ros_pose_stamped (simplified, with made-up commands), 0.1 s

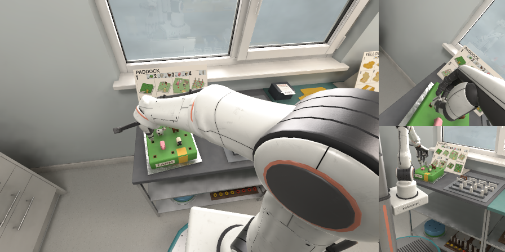R 449 416 155, 2 1 -100, 87 50 2, 15, tips 22 48 176, 34 84 178, 9 84 178, -14 61 80, -31 60 72. Base. Camera 17 169 744, 64 9 -76, 14 -99 0
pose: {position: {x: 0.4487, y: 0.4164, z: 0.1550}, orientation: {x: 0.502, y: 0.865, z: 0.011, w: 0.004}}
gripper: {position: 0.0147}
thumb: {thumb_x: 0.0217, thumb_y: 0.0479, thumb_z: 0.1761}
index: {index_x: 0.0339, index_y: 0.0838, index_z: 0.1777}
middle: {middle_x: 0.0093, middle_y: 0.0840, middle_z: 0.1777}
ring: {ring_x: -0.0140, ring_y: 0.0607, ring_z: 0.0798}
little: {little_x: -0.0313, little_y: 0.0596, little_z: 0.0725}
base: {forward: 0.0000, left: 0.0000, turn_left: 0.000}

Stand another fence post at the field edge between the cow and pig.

pose: {position: {x: 0.4485, y: 0.4159, z: 0.1532}, orientation: {x: 0.517, y: 0.856, z: 0.010, w: 0.011}}
gripper: {position: 0.0002}
thumb: {thumb_x: 0.0222, thumb_y: 0.0572, thumb_z: 0.1734}
index: {index_x: 0.0329, index_y: 0.0783, index_z: 0.1760}
middle: {middle_x: 0.0090, middle_y: 0.0792, middle_z: 0.1758}
ring: {ring_x: -0.0142, ring_y: 0.0610, ring_z: 0.0797}
little: {little_x: -0.0308, little_y: 0.0596, little_z: 0.0724}
base: {forward: -0.0001, left: -0.0001, turn_left: 0.000}
